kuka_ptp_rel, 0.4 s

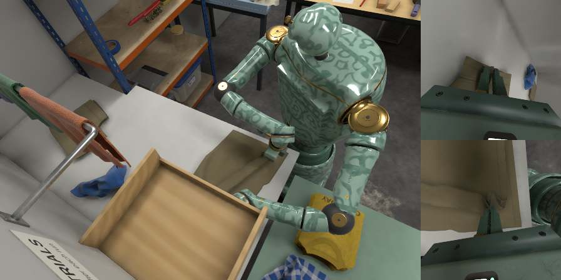R joints 93 -9 -98 105 118 -119 33, 325 75 36, 8 -16 -98, -85 -53 1, 3. L joints 75 40 -78 88 40 -49 128, 707 194 38, 79 -19 -59, 38 -60 70, 9. Torso joints 226. Base. Camera 667 456 999, -14 -52 -85, -89 44 -12

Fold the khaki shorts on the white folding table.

R: PTP_REL {A1 0.15, A2 -1.69, A3 -0.70, A4 -0.78, A5 0.01, A6 0.11, A7 0.97}
R: GRIP(18.3)
L: PTP_REL {A1 -0.50, A2 1.56, A3 0.27, A4 1.28, A5 -0.15, A6 0.59, A7 -0.12}
L: GRIP(5.6)
